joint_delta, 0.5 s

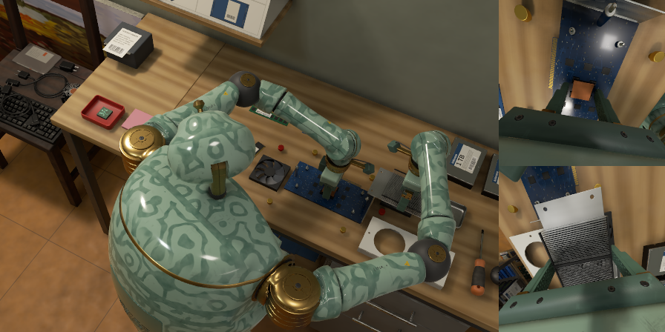R joints 97 30 -79 74 121 -117 -26, 619 -203 106, 0 0 -100, 95 31 0, 98. L joints 103 4 -105 78 119 -90 29, 520 -25 26, -1 0 -100, -95 -32 0, 48. Torso joints 219. Base. Camera -265 -467 1419, 40 39 -83, 73 -69 2

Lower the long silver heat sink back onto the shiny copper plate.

R505382480459488516569488 L551626517589542460472500 B500500500
